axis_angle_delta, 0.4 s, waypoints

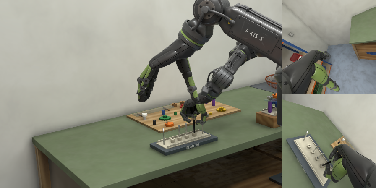R 428 -189 917, 7 -1 -100, 96 -26 7, 10, tips 17 28 106, 18 65 108, 7 43 73, -10 41 63, -22 40 57. L 312 475 1224, 0 0 -100, -100 0 0, 96, tips 15 12 123, 21 -106 124, 4 -106 125, -13 -107 122, -28 -104 102. Base. Camera 6 1472 1517, 34 -90 -26, -94 -34 -6

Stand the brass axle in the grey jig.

right position: 0.0 0.0 5.0; thumb: 0.0 0.0 0.0; index: 0.0 0.0 0.0; middle: 0.0 0.0 0.1; ring: 0.0 0.0 0.2; little: 0.0 0.0 0.1
left position: 0.0 -0.1 0.0; rotation: 0.76 -0.64 0.13 0.1
base: 0.0 0.0 0.0
